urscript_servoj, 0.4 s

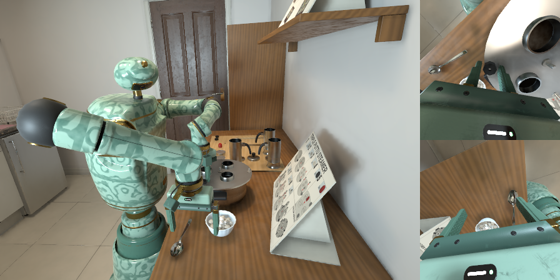R joints 6 118 -11 124 -94 74 -76, 364 -421 961, 0 0 -100, -99 10 0, 110. L joints 105 -12 -94 88 -116 102 21, 356 -143 948, -1 -1 -100, 73 68 -1, 36. Torso joints 277. Base. Camera 474 -916 1388, -10 94 -33, 99 8 -6
servoj([0.1078, 2.0523, -0.1908, 2.1643, -1.6421, 1.2918, -1.3340]) # right
rq_move(0) # right
servoj([1.8330, -0.2145, -1.6420, 1.5408, -2.0255, 1.7748, 0.3749]) # left
rq_move(171) # left
set_torso([0.277])
set_base([0.000, 0.000, 0.0000])

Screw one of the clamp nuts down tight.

servoj([0.1099, 2.0531, -0.1915, 2.1645, -1.6410, 1.2928, -1.3350]) # right
servoj([1.7542, -0.2170, -1.5689, 1.5386, -2.1703, 1.8992, 1.2707]) # left
set_base([0.000, 0.000, 0.0003])
